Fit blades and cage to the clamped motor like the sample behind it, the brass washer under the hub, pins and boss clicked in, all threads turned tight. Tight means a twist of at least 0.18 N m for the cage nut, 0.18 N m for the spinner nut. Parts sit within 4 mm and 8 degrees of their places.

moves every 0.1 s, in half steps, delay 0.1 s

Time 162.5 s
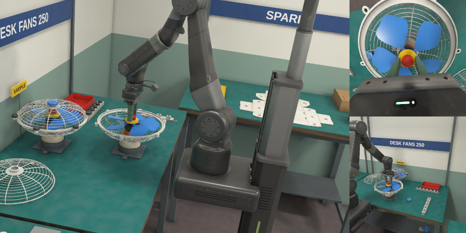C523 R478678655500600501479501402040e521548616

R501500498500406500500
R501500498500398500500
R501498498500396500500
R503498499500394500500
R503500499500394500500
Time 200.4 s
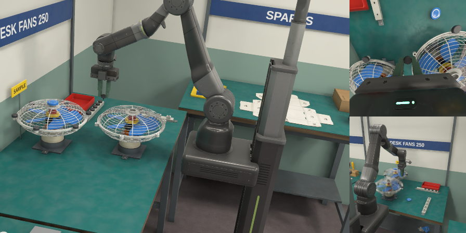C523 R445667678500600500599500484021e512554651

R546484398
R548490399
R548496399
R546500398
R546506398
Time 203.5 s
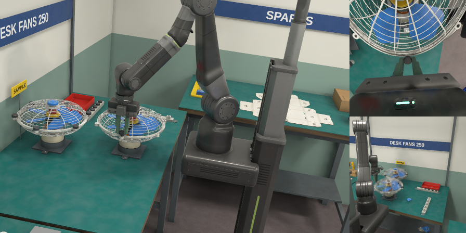C523 R472679619500600501599500483021e528547626

R502518501
R502518501
R502522501498500499500
R502524501
R502512501
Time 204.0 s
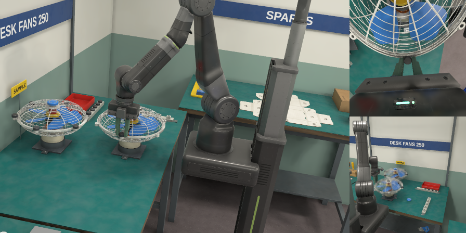C523 R472681619499600500599500483021e526548625

R502504501
R502502501
hold
hold
R502500501
R502496501
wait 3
R502496501500500500510
R502496501500500500509
hold
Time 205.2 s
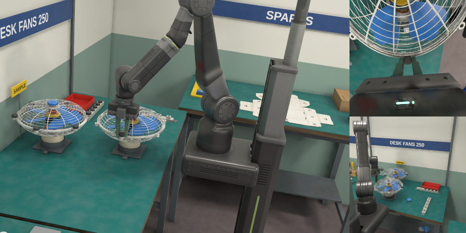C523 R472681619500600500599500483021e526548625

hold
hold
hold
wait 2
R500468504
R496438512
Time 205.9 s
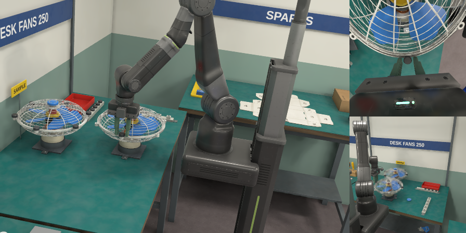C523 R472680619500600500599500483030e527548625

R488426539
R475434568
R465450590
R460470599
R459486605
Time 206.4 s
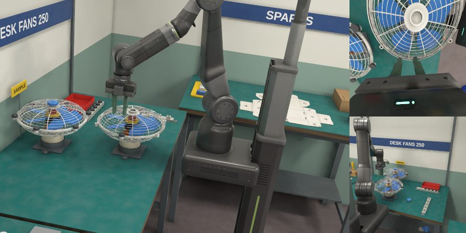C523 R465664634500600499599500483030e536544634

R458496607
R458504607
R459512605
R459520605
R460524603502498501500
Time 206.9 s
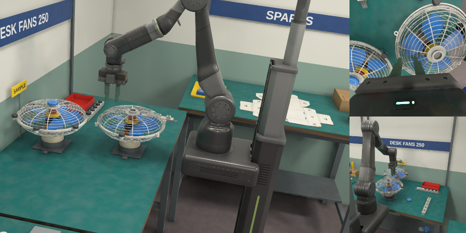C523 R454664663500600499599500483030e525547642

R461528601
R461532601
R462536599
R462536599
R463538598
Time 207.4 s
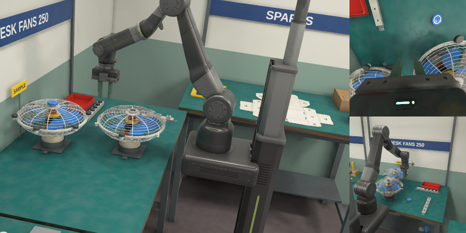C523 R443673690500600499599500484030e509556655

R464540596
R464542596
R464544596
R464546596
R463546593
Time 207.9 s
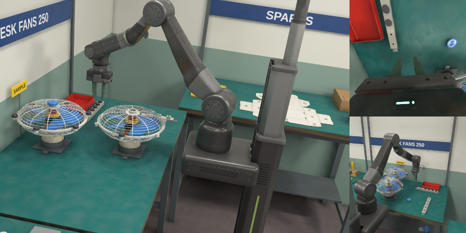C523 R433685717500600499599500484030e495570671

R464546591
R465546588
R472540575
R478530558
R488514530
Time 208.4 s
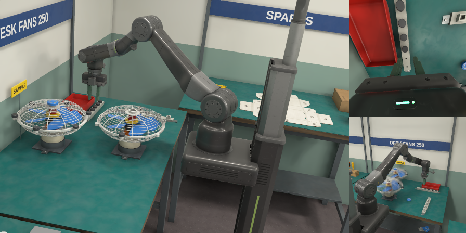C523 R423697740500600499599500484030e485590686

R498502508
hold
hold
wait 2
R502498496
R501496494
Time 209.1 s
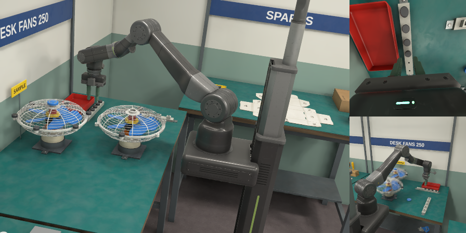C523 R422698743500600500599500484030e483594689

hold
hold
hold
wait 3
R504518497
R504538497
